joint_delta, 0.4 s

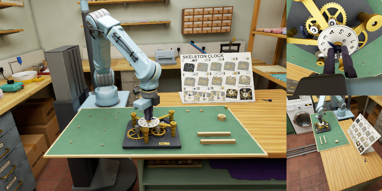R joints 77 34 30 101 -37 60 -16, 345 -417 103, 0 0 -100, -61 -79 0, 14. Torso joints 523. Base. Camera 364 -1121 482, -6 92 -38, 100 4 -5

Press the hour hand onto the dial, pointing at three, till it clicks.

R503505500497502500495486 B500500500
